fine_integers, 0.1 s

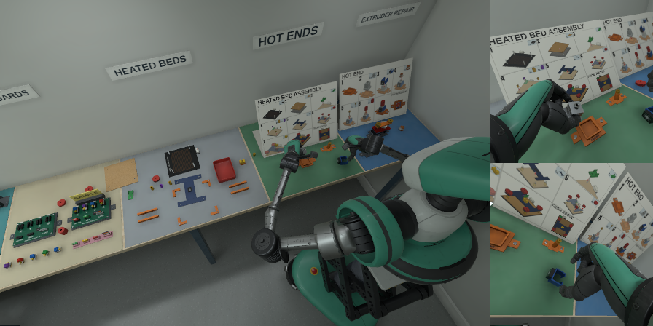R 438 -71 82, 1 0 -100, 96 -27 1, 36, tips 15 12 125, 15 81 126, 7 44 75, -10 40 66, -22 39 60. L 513 136 94, 15 -55 -82, -95 16 -27, 12, tips 16 -27 124, 15 -65 125, 6 -45 63, -10 -42 56, -22 -42 51. Base. Camera -86 590 1061, 54 -15 -83, -31 -95 -3
43775,-7075,8219,25003,18949,86,3560,1518,1199,12469,1472,8146,12563,653,4372,7466,-1022,4010,6591,-2162,3890,5974,51252,13650,9403,17256,-22023,8008,1243,1561,-2717,12403,1540,-6458,12512,649,-4463,6287,-1034,-4210,5636,-2190,-4175,5144,0,0,0

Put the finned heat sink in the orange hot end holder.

43778,-7081,8215,25003,18949,86,3568,1526,1183,12469,1475,8167,12564,651,4368,7471,-1042,4001,6567,-2100,3890,6008,50825,12578,9308,17198,-20046,8235,0,1636,-4455,11925,1772,-4921,11992,647,-4414,6313,-1055,-4231,5621,-2140,-4140,5154,1,1,2
